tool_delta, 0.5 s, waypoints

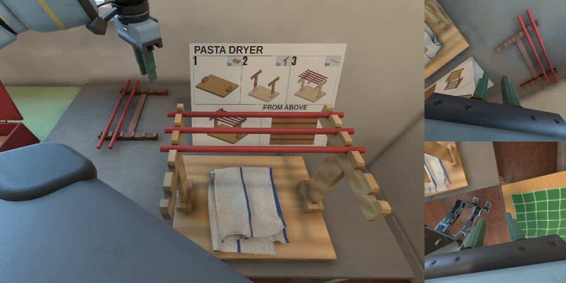R 448 230 -16, -18 98 10, 98 19 0, 40. L -160 277 458, 0 100 -1, -68 1 73, 26. Base. Head 31 50. Camera 512, 0 77 64, 100 0 0

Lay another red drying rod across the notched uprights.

R500500500 L526633558500499432500 B500500500
